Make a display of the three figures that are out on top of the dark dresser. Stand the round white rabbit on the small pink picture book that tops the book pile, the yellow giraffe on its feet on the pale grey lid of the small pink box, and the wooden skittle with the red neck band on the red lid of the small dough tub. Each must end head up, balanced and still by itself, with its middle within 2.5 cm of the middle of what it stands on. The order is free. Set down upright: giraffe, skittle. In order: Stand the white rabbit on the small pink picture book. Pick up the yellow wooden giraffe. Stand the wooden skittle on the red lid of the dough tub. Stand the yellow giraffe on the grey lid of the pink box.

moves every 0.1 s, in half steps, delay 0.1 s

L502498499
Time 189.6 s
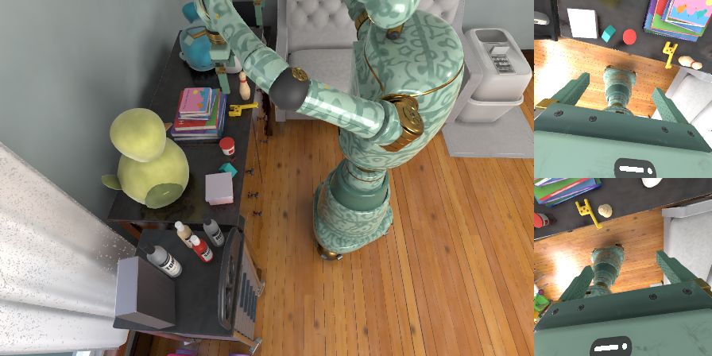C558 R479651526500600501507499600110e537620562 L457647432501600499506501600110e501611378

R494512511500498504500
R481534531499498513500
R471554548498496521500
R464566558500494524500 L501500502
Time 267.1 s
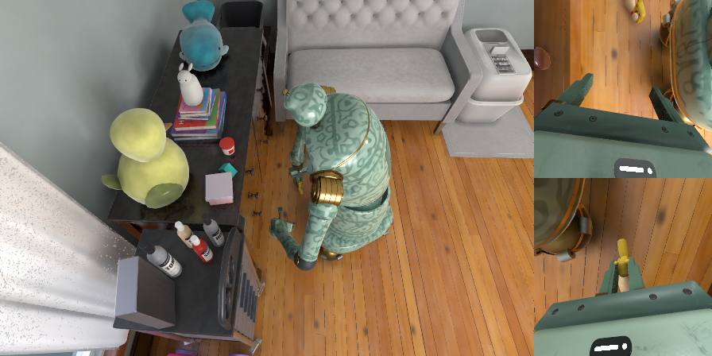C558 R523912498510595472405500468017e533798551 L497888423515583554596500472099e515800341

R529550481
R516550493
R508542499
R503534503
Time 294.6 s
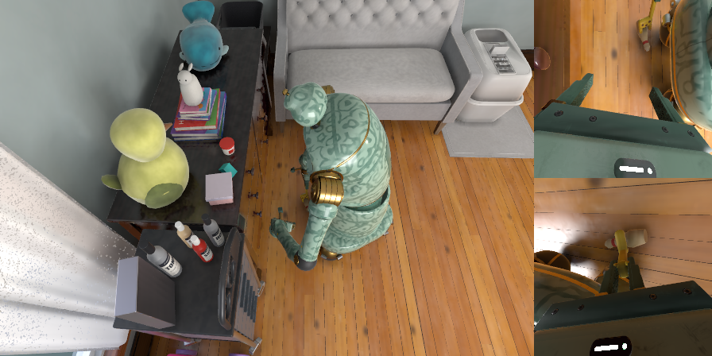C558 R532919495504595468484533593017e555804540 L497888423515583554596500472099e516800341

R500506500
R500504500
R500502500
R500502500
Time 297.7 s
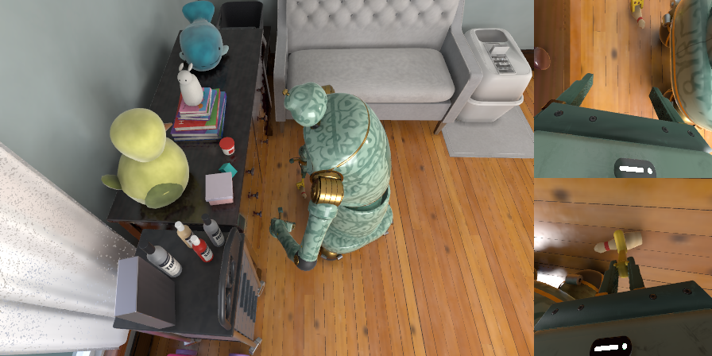C558 R528920518495598483477515596017e557801545 L497888423515583554596500472099e516800342

hold
hold
R500502504
R499498503
R499494498
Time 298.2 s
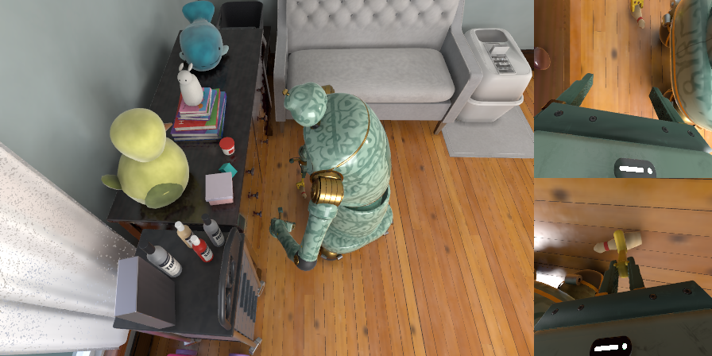C558 R528920518495599484477515596017e557801545 L497888423515583554596500472099e516800342

R502492490503500501500
R512496477510498502500
R520502462517496503500
R518508452518498505500
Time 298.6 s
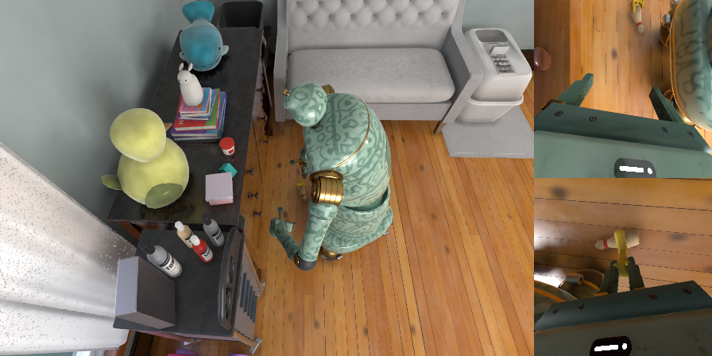C558 R529919516494599488476511597017e561801543 L497888423515583554596500472099e515800341

R513510446515500504500
R508510448510500502500
R505510456507500501500
R502506475
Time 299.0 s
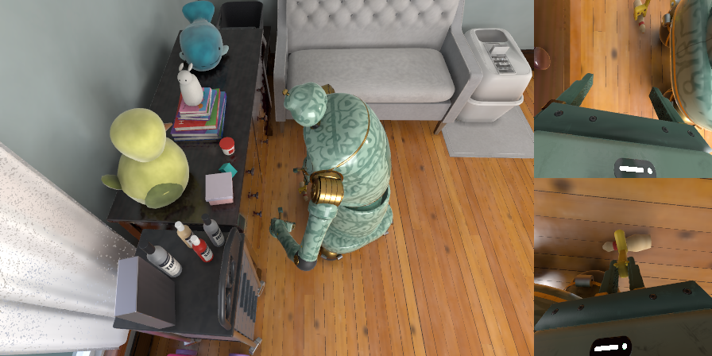C558 R532921504491600499475499597017e568805530 L497888423515583554596500472099e516800341

hold
hold
hold
hold
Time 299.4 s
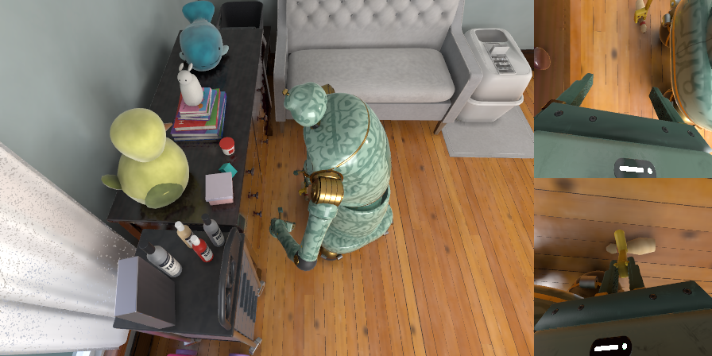C558 R532922502491600500475498597017e569806526 L497888423515583554596500472099e515800341

hold
hold
hold
R502498499497502499500
R504496498497504497500
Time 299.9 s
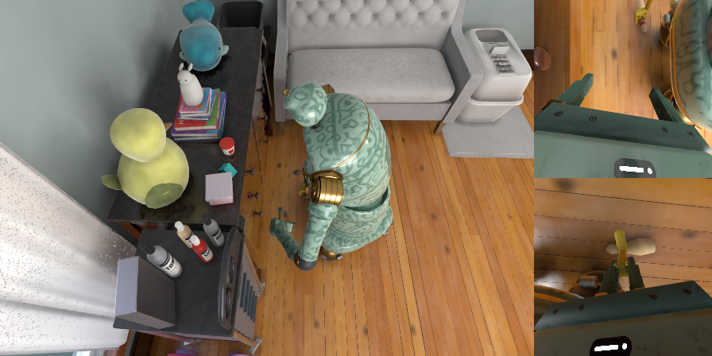C558 R532922502491600500475498597017e569806526 L497888423515583554596500472099e516800341

R505496498494506496500
R506496499494508496500
R506498499496508495500
R506500499496506495500
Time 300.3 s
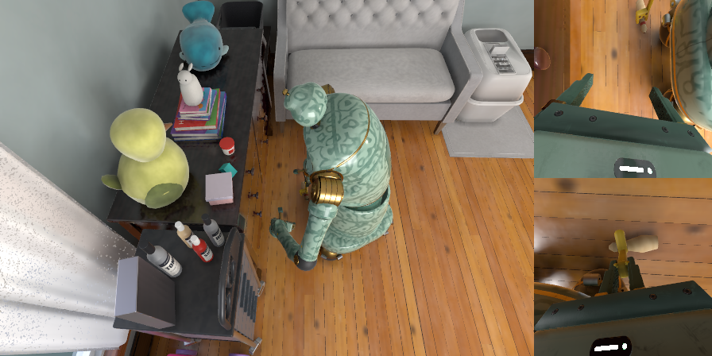C558 R533921502494600496480503598017e569806528 L497888423515583554596500472099e516800341

R506502499494506496500
R506504499494508496500
R506506499497506497500
R504508498
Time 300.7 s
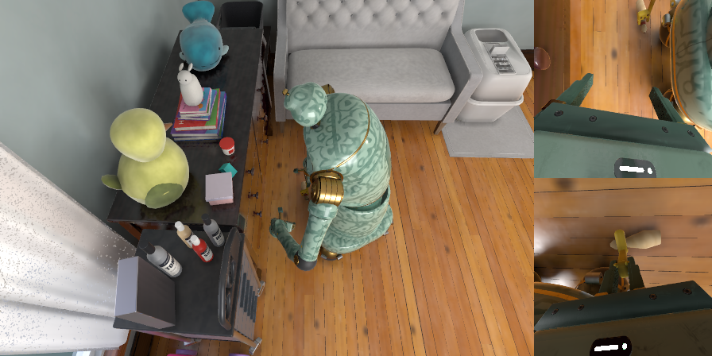C558 R534922501497600493485507599017e568806529 L497888423515583554596500472099e516800342

R504510498
R504510500
R502510499
R502510499
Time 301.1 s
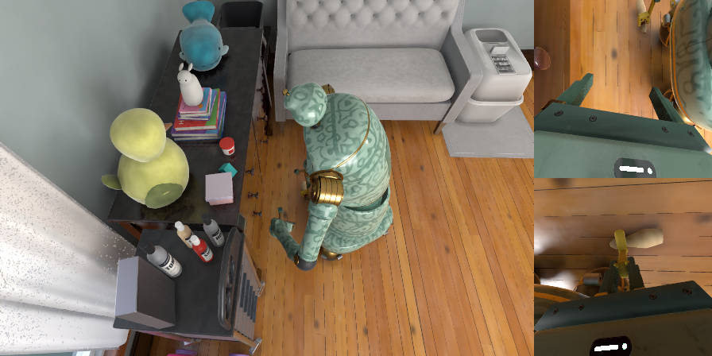C558 R535924501497600492486507599017e567807528 L497888423515583554596500472099e516800341

R502508499
R504508498
R504508498
R503506501
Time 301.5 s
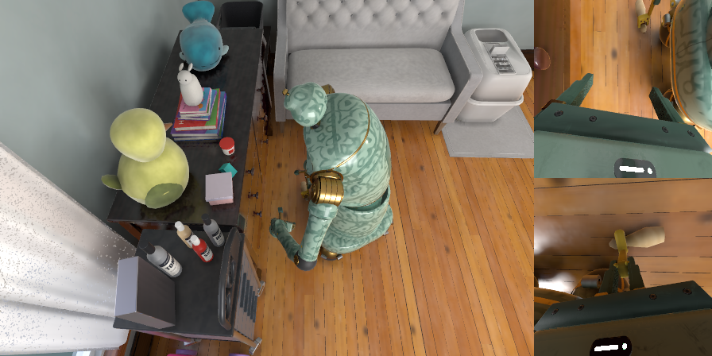C558 R536926501497600492486507599017e565808526 L497888423515583554596500472099e516800341

hold
R500502500
R500502500
R500502500
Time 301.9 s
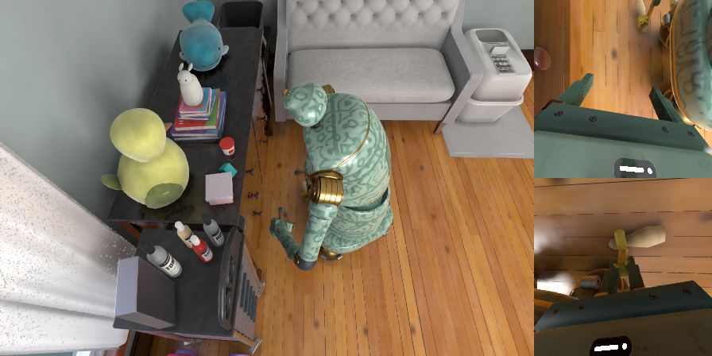C558 R536927501497600493486507599017e564808525 L497888423515583554596500472099e516800341

R503502501
R500500500
hold
hold
hold
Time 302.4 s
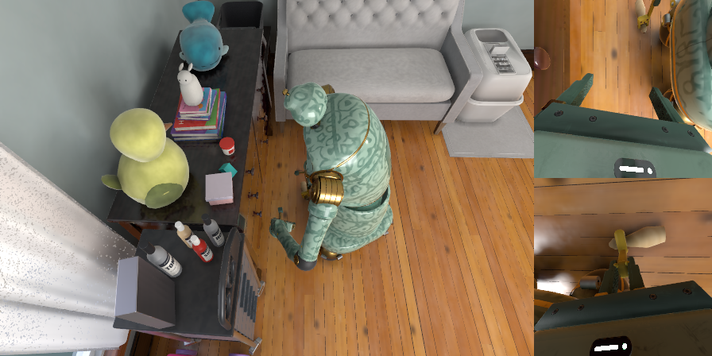C558 R536927501497600492486507599017e564808525 L497888423515583554596500472099e516800342

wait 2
R500498504500498500500
R500498509
R498498514500502500500
R496500520500506500500
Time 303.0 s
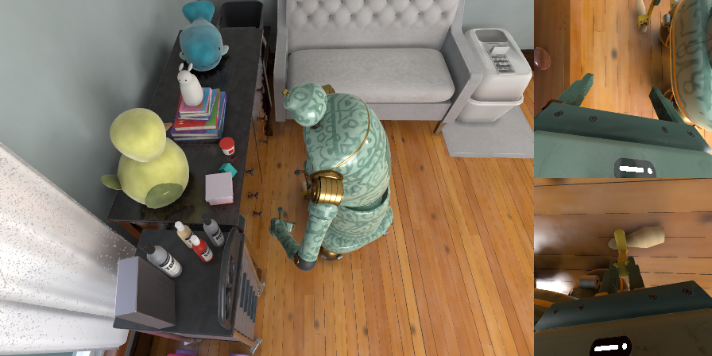C558 R536927502497600492485507599017e564808526 L497888423515583554596500472099e516800342

R492500521500514500500
R490500526501522502500
R491500528501524502500
R490500531501526502500
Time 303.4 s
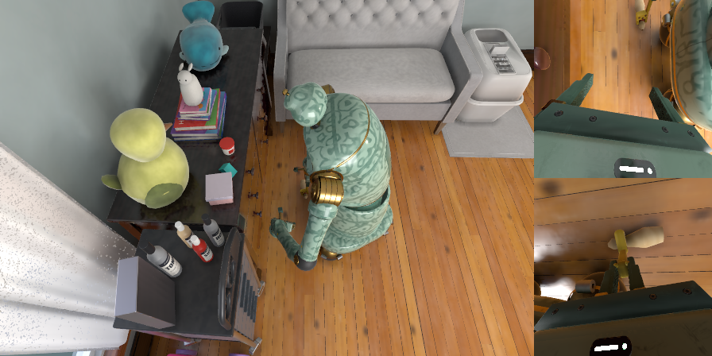C558 R534927506496600492495508600017e564807528 L497888423515583554596500472099e516800341

R487500530501526502500
R487500530503526501500
R487500530503526501500
R491500528501524502500
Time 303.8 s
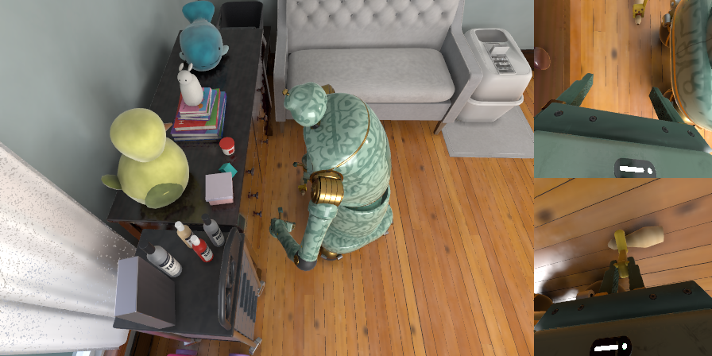C558 R532927513494600494514507599017e564807529 L497888423515583554596500472099e516800341

R492500526501520502500
R492500521501516502500
R492500517501512502500
R494500511501508502500
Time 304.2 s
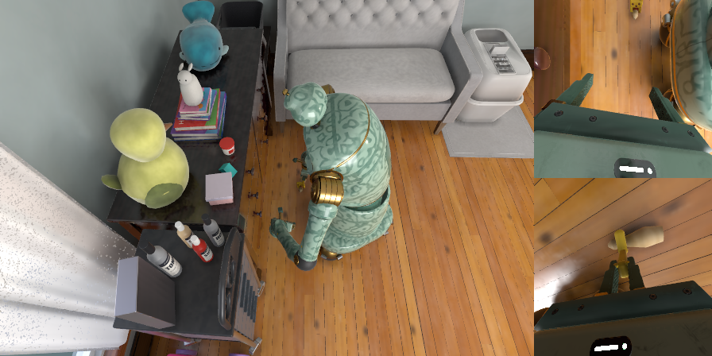C558 R530927518492600495530508595017e564807530 L497888423515583554596500472099e516800341

R497500503503504501500
R497500497504502500500
R497500488504500498500
R494500483505500498500
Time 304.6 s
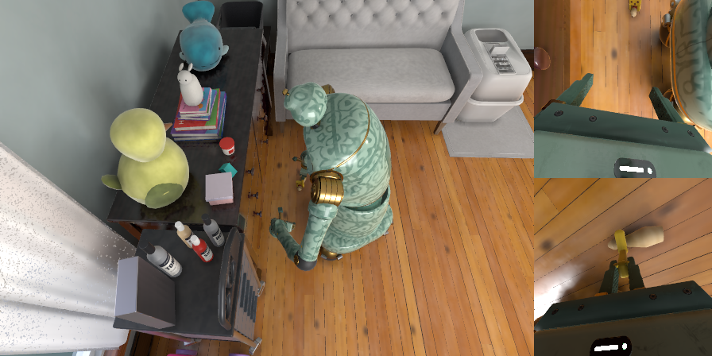C558 R529927519491600497534506594017e564807529 L497888423515583554596500472099e515800342

R492500477507500497500
R492500477507500497500
R492500477508500499500
R493500479508500499500
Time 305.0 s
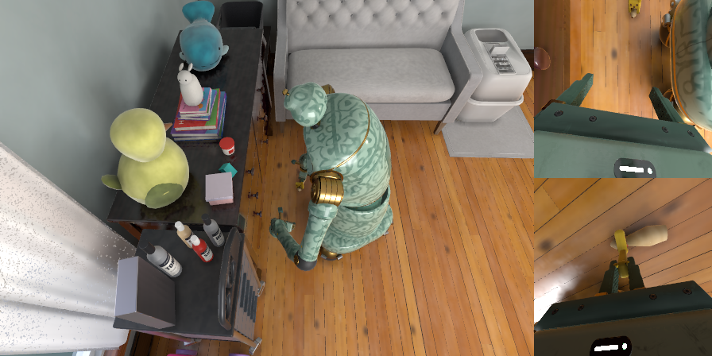C558 R527927515494600501534501594017e564809523 L497888423515583554596500472099e515800342

R494500481
R495502485502500499500
R498502490502500499500
hold
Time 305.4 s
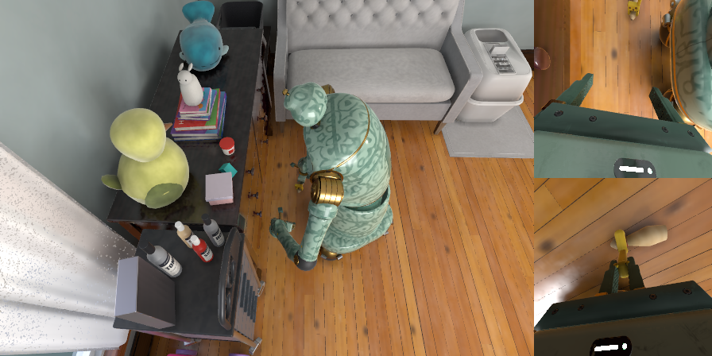C558 R526927511495600506534496594017e564810518 L497888423515583554596500472099e515800342

hold
R498498496
R498500495
R498498495498500501500
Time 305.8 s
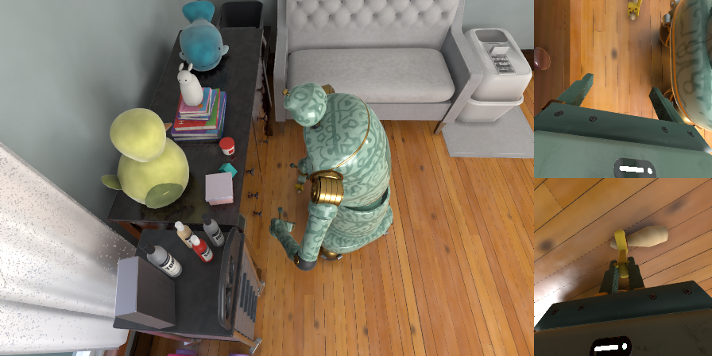C558 R526928510495600506534496594017e564810517 L497888423515583554596500472099e516800341

R497496493495500502500
R499492494490500502500
R498492495488500503500
R498490495487500506500
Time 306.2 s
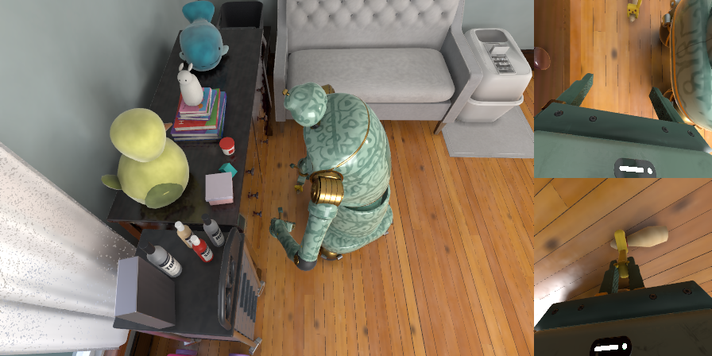C558 R525927509494600502534500594017e564810518 L497888423515583554596500472099e516800341

R496490491484500507500
R496490491481500506500
R494490487481498506500
R494490483481498506500
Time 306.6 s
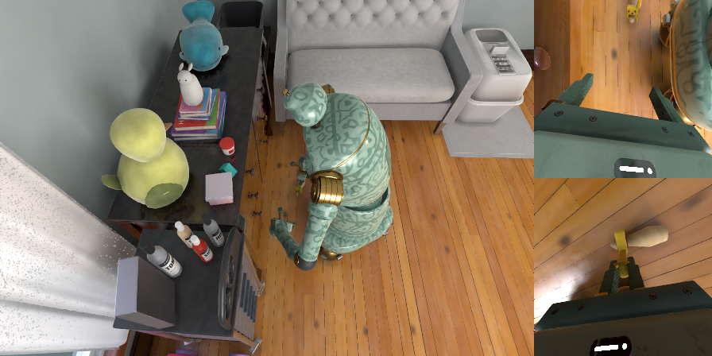C558 R524925507490599491534512593017e565808524 L497888423515583554596500472099e516800341

R494490481483500506500
R491490480483500506500
R490490478481500506500
R490488478479500507500
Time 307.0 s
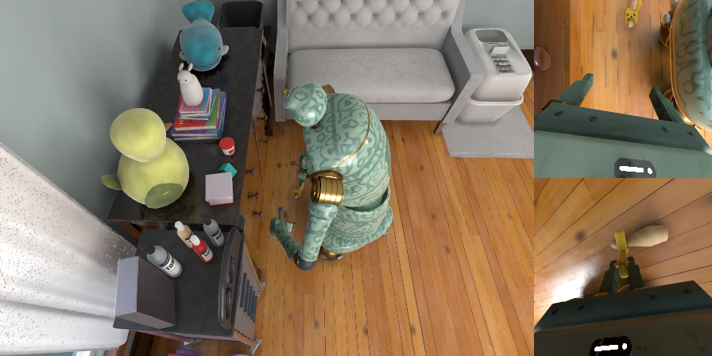C558 R523923503485596477532526591017e563807531 L497888423515583554596500472099e516800341

R491486480479500507500
R494488481483498506500
R497492488486500504500
R497496488491500504500e441494529
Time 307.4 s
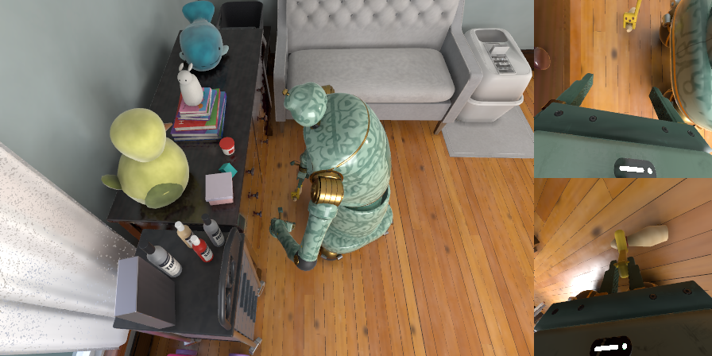C558 R521921498481591464530541586017e556805538 L497888423515583554596500472099e516800341

R497496484491500504500e423494524
R499494494490500502500e410490519
R501492508486500504500
R500492504481498506500
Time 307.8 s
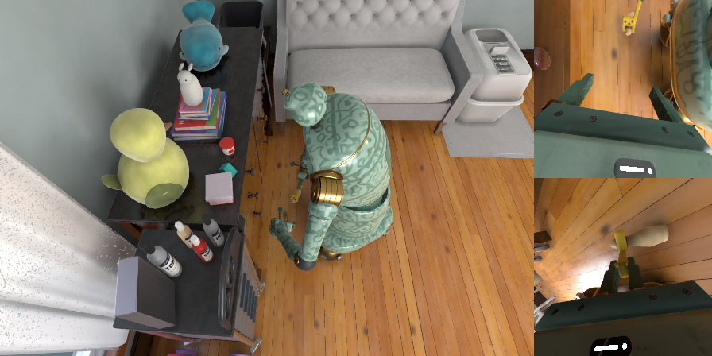C558 R520920496478588457530548583017e540804543 L496888423515583554596500472099e516800341

R500492491475498507500
R501492488473498508500
R501492493475498509500
R499492494477500508500
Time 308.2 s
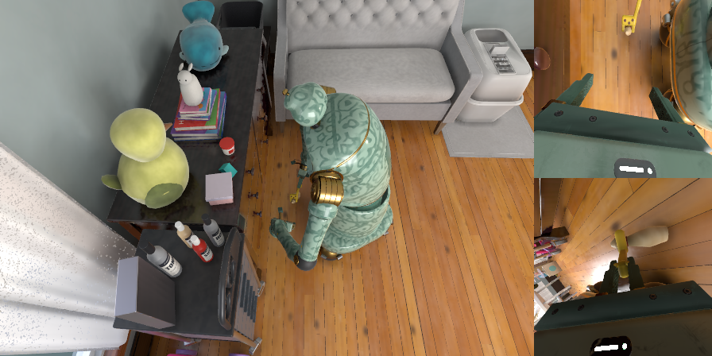C558 R520918496474577442526563573017e530805539 L497888423515583554596500472099e515800342

R499492494481500506500
R498492495485500505500
R498492495488500503500
R500492496491500504500
